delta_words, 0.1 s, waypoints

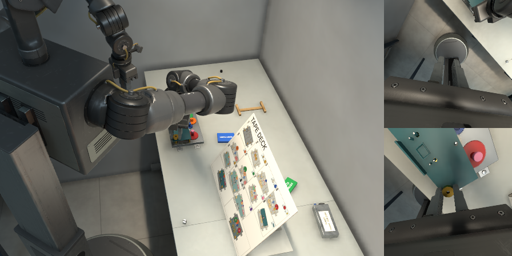R -55 1174 1093, 0 100 0, 98 0 -18, 22. L -232 917 1084, 0 100 0, 65 0 -76, 19. Base. Camera 1231, 1 72 70, 100 -1 0

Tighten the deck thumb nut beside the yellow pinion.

R near 2 cw 13 open 11 L near 1 tipaway 0 open 1 B500500500
